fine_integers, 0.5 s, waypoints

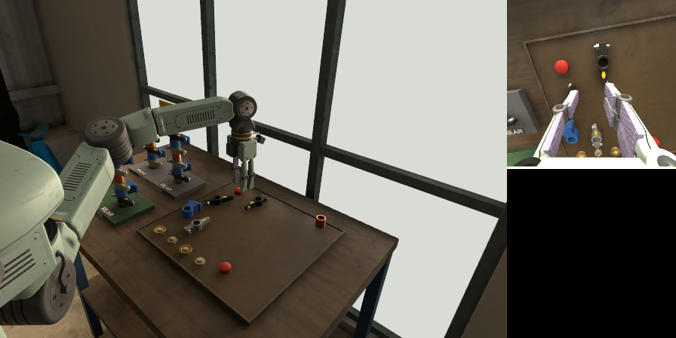R 821 -128 922, -1 0 -100, -49 -87 1, 44. Base. Camera 0 -486 1443, 82 32 -47, 37 -93 2
82123,-12814,92223,30336,-8032,-190,4390,0,0,0

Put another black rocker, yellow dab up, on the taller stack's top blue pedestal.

85365,-17495,90033,30759,-6427,23,4390,22,11,-1
